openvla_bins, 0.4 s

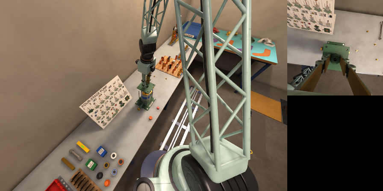R 22 -101 897, 0 58 81, 55 -68 49, 43. Base. Head -2 55. Camera 1761, 0 -58 -82

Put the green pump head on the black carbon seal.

127 135 138 128 128 128 47 128 128 128 128 128
